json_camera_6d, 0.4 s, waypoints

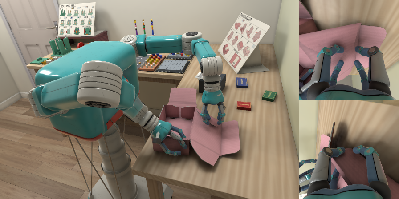R 115 173 789, 77 63 12, -37 29 88, 31, tips 0 -22 123, 22 0 123, 0 22 123, -22 0 123. L 253 79 854, 13 94 32, 88 -26 40, 44, tips 0 28 123, 26 0 123, 0 -29 123, -28 0 123. Base. Camera 609, -11 -84 -52
{"right": {"position": [0.115, 0.173, 0.789], "rotation": [-0.521, 0.724, -0.451, -0.366, 0.288, 0.885], "gripper": 0.031, "thumb": [0.000, -0.022, 0.123], "index": [0.022, 0.000, 0.123], "middle": [0.000, 0.022, 0.123], "ring": [-0.022, 0.000, 0.123]}, "left": {"position": [0.253, 0.079, 0.854], "rotation": [-0.453, -0.227, 0.862, 0.882, -0.256, 0.396], "gripper": 0.044, "thumb": [0.000, 0.028, 0.123], "index": [0.026, 0.000, 0.123], "middle": [0.000, -0.029, 0.123], "ring": [-0.028, 0.000, 0.123]}, "base": [0.000, 0.000, 0.000]}

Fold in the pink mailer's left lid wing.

{"right": {"position": [0.118, 0.185, 0.792], "rotation": [-0.509, 0.732, -0.453, -0.330, 0.320, 0.888], "gripper": 0.029, "thumb": [0.000, -0.021, 0.122], "index": [0.022, 0.000, 0.123], "middle": [0.000, 0.022, 0.124], "ring": [-0.022, 0.000, 0.124]}, "left": {"position": [0.226, 0.026, 0.833], "rotation": [-0.319, -0.040, 0.947, 0.831, -0.491, 0.260], "gripper": 0.040, "thumb": [0.000, 0.027, 0.123], "index": [0.028, 0.000, 0.124], "middle": [0.000, -0.027, 0.123], "ring": [-0.026, 0.000, 0.123]}, "base": [0.000, 0.000, 0.000]}
